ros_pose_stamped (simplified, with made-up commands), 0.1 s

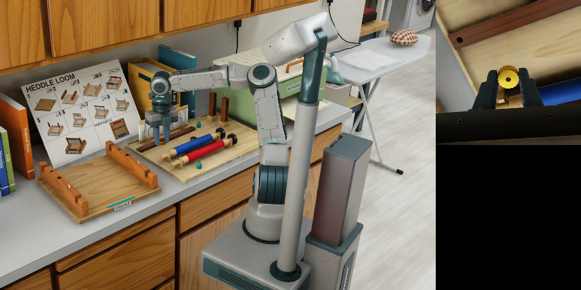R 580 -122 59, 0 0 -100, -41 -91 0, 27. Base. Camera -546 1293 1017, 47 -75 -47, -83 -55 5
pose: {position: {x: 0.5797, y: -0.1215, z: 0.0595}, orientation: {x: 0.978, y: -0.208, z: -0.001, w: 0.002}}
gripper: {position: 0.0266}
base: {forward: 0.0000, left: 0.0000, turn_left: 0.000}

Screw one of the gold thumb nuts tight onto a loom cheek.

pose: {position: {x: 0.5808, y: -0.0776, z: 0.0974}, orientation: {x: 0.991, y: -0.131, z: -0.001, w: 0.002}}
gripper: {position: 0.0003}
